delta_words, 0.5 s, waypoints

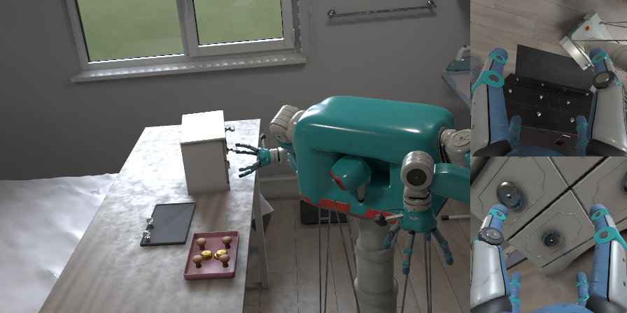R -85 974 2120, -100 0 -8, -1 100 9, 126, tips 0 -73 123, 73 0 123, 0 73 123, -73 0 123. L 340 792 1120, 2 100 -1, -82 2 58, 126, tips 0 73 123, 73 0 123, 0 -73 123, -73 0 123. Base. Camera 1065, -4 41 91, 99 11 0

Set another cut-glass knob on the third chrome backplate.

R right 15 up 9 near 17 tipaway 3 ccw 4 tipright 2 close 4t500505500i494500500m500495500r505500500 Lt500500500 B500500500
